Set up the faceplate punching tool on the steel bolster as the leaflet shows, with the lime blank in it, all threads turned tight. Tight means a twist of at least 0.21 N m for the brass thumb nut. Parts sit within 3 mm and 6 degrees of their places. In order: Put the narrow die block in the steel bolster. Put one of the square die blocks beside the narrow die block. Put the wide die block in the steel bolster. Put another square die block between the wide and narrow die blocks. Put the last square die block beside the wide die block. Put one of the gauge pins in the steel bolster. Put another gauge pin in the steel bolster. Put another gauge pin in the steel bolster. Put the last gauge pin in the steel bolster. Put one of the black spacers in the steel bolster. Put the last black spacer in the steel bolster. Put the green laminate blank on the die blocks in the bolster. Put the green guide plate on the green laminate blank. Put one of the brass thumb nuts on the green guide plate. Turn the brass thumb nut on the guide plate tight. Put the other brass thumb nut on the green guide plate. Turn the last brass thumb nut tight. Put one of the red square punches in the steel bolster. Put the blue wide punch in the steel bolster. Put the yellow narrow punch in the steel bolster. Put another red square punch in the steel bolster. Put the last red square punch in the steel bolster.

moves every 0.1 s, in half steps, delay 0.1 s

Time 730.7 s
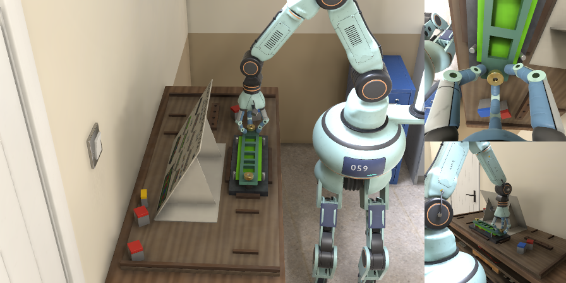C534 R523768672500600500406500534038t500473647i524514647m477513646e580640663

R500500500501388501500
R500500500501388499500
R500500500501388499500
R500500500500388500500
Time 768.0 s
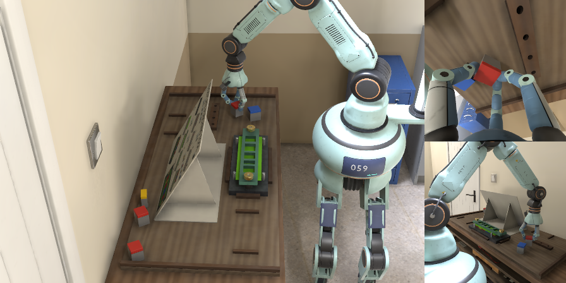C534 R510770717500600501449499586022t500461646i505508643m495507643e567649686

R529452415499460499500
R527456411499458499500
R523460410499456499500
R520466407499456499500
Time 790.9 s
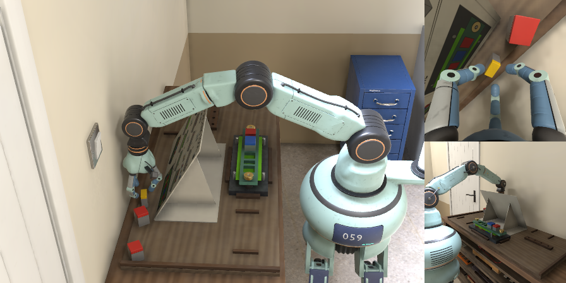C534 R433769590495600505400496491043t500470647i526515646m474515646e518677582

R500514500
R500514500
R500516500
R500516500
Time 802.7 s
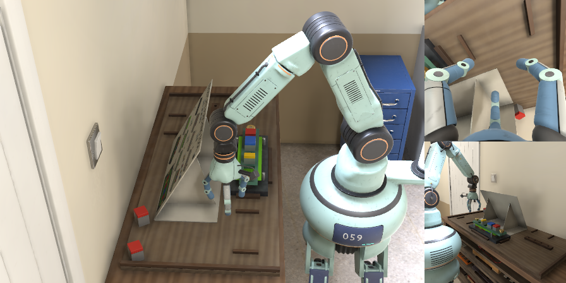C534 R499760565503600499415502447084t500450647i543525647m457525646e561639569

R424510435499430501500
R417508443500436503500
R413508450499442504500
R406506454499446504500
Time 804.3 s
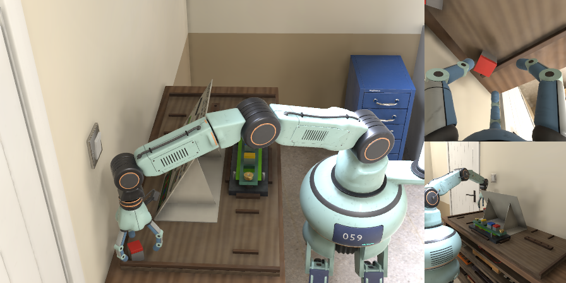C534 R438769529500600500541500409084t500450647i543525647m457525646e518689555

hold
R497512500499496501500
R497526500499494501500
R500532500
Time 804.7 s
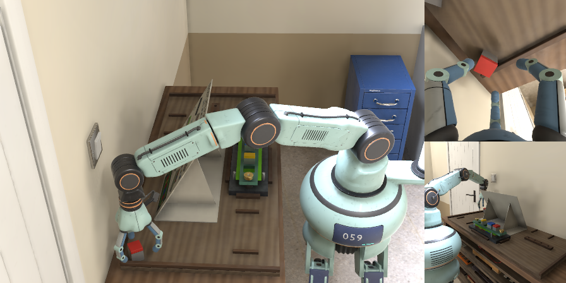C534 R437770529500600500542500409084t500450647i543525647m457525646e518689555

R500528500
R500516500
hold
hold
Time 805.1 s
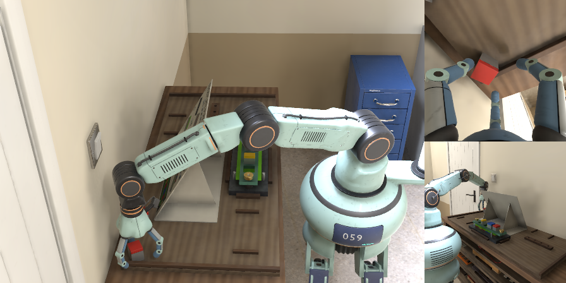C534 R437775529500600500544500410084t500450647i543525647m457525646e518691554

Rt500512500i490494500m510494500
hold
Rt500512500i490494500m511494500
Rt500497499i489494499m510494500
Rt500496499i489494500m510494500
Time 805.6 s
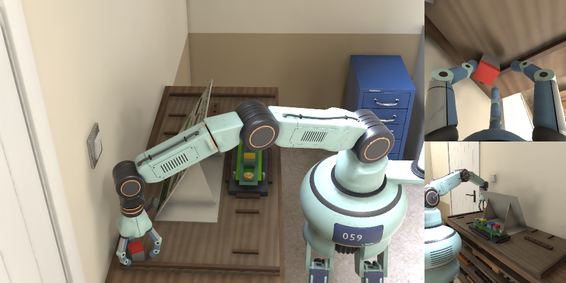C534 R437775529499600500543500410064t500457647i533519647m467519647e518691555

Ri489494500m510494500
Ri490494500m510494500
Ri489494500m510494500
Rt500501500i495497500m506497500
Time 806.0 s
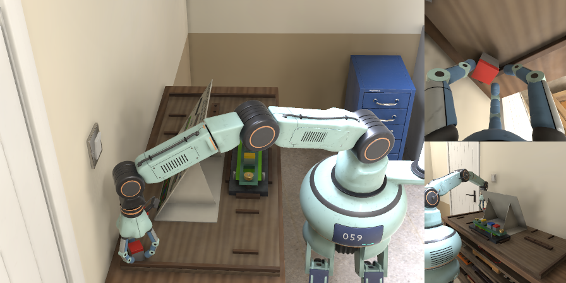C534 R437775529499600500544500410048t500453646i521512647m479512647e518691554

Rt500510499i492495496m508496496
Rt500505500i496497500m504498500
Ri495497498m504498498
Rt500513497i486492492m514492492
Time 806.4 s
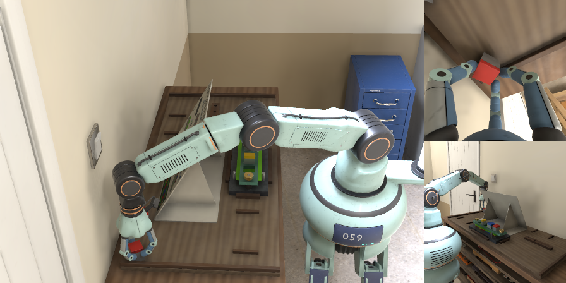C534 R437775529499600500544500410034t500456646i513508646m486508645e518691555

Rt500524493i476486481m524486482
Rt500527491i476486480m525486481
Rt500529491i480486485m520487486
Rt500528491i479486483m520487484
hold
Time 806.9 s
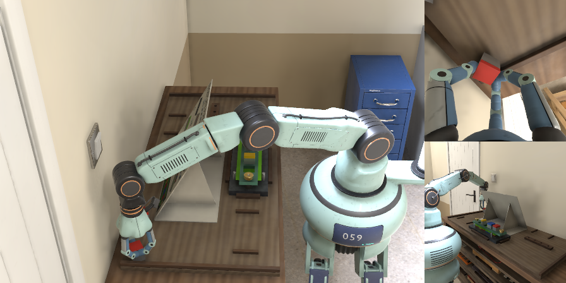C534 R437775529499600500543500410021t500458646i505505642m495505641e518691555

Rm520486483
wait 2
R499492501
R496484504
R496472507
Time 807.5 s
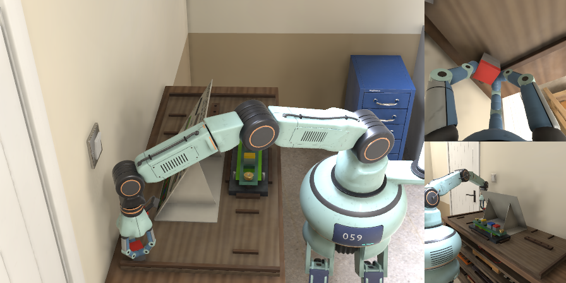C534 R437775529500600500544500410021t500459646i505505642m495505642e518691555

R503464508
R529460513501508501500
R557464520501518501500
R582466529500524500500
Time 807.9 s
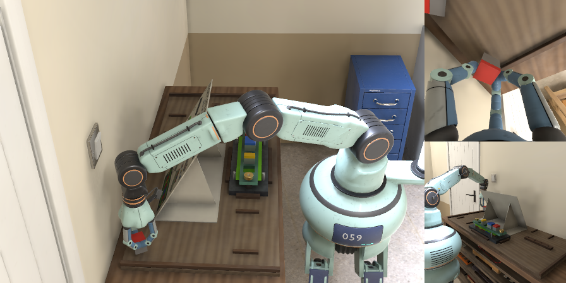C534 R441768532499600500540500408021t500459646i505505642m495505642e520684556

R595470536500528500500
R601472538501530499500
R601474538501528499500
R598474538501528499500
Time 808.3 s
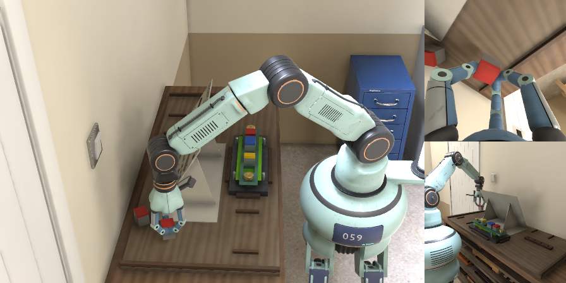C534 R461762539499600499520500402021t500459646i505505642m495505642e535661558

R599474540501530499500
R595474544501534499500
R594476551500538497500
R587478562500544497500
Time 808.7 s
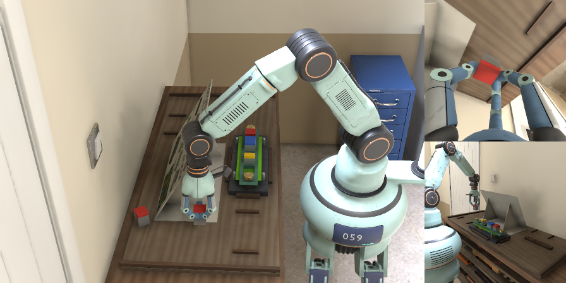C534 R482757548498600500495500400021t500459646i505505642m495505642e551646563

R579480570501550499500
R568484582500556500500
R557488588499560499500
R545492596500564497500
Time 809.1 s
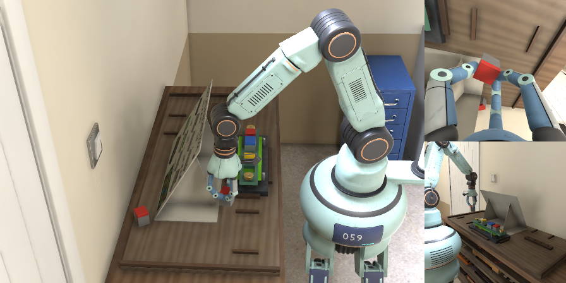C534 R499754564497600499458498409021t500459646i505505642m495505642e566637570

R534496602500568497500
R527496604501568499500
R524496604501568499500
R524498604500568500500
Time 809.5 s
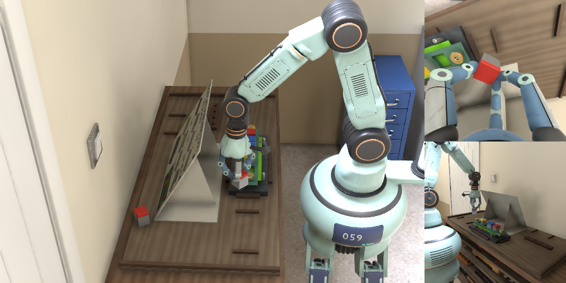C534 R507753586498600499419498441021t500459646i505505642m495505642e573634576

R524498604500568500500
R524498598500564497500
R521502590500558497500
R517512573500548500500
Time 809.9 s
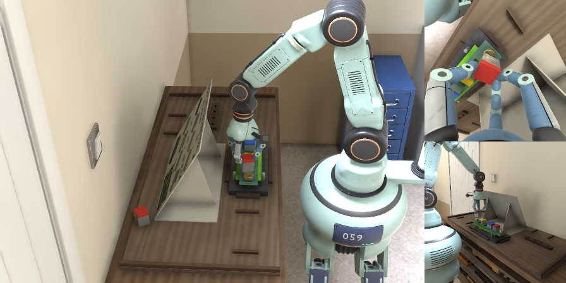C534 R512754607498600499401497487021t500459646i505505642m495505642e574633582

R511522553500536500500
R504526531501520499500
R501526514501508499500
R500516503
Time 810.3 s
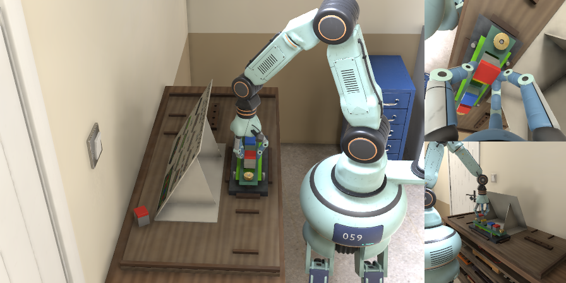C534 R514759617497600499400497509021t500459646i505505642m495505642e570634588

hold
hold
hold
R500496497506500503500
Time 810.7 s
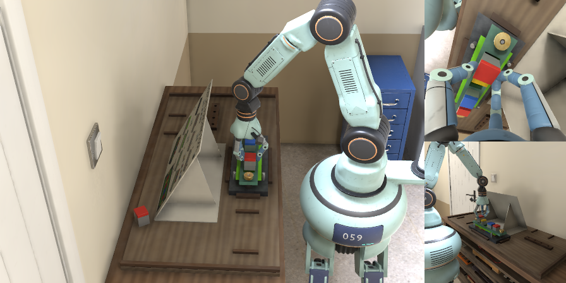C534 R515760617497600499401497510021t500459646i505505642m495505642e568634588

R498496496512500505500
R500496494512500505500
R501498496510502504500
R500502497
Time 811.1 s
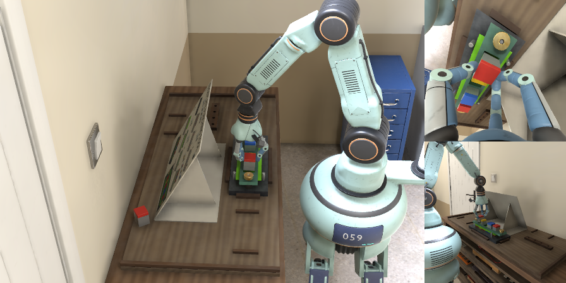C534 R514760617494600507401493510021t500459646i505505642m495505642e570634586

R501506499
R504506496
R504500493
R501500496499500499500
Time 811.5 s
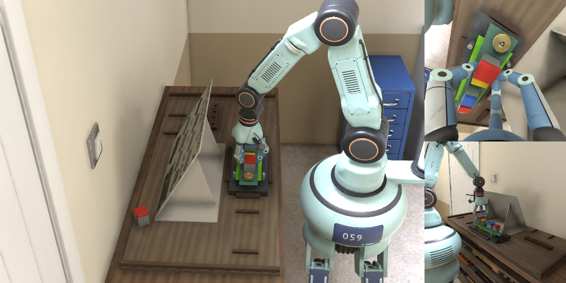C534 R515762616493599508401492510021t500459646i505505642m495505642e570634585

R500502500496500496500
R499504501494500495500
R500506503494500495500
R499508504493500493500
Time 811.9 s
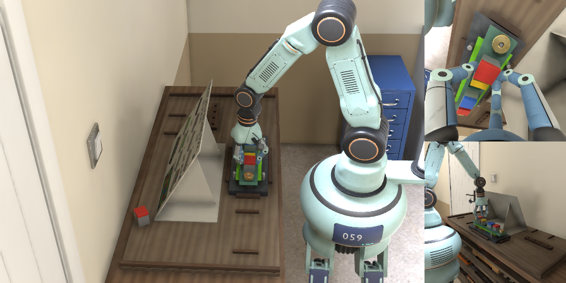C534 R514763616496600505401495510021t500459646i505506642m495506642e569634586

R497508506490500491500
R497510506491500492500
R497512506494500495500
hold
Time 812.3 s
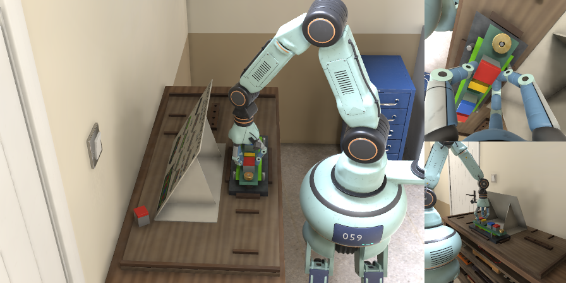C534 R514765617500600500400500510021t500459646i505506642m495506642e564636589

hold
hold
hold
R500502500t500521494i483488487m516489488
Rt500507499i494496497m506496497
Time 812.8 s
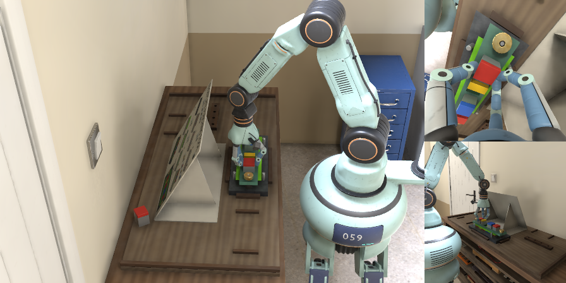C534 R514766617501600499401501510021t500459646i505506642m495506642e562637590

Rt500499500i501501500m499500500
Rt500497500i503502500m497502500
R500500500500500500500t500496500i504502500m496502500
R500500500t500487500i523512503m476512503
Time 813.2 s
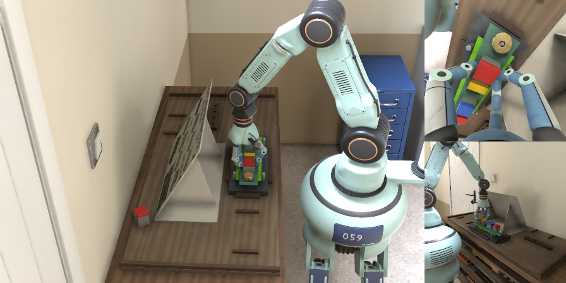C534 R514766617501600499401501510026t500457646i507507643m493507642e562637590

Rt500487500i526513503m474513504
Rt500495500i523511503m477511503
Rt500504500i513506501m487506501
Rt500509500
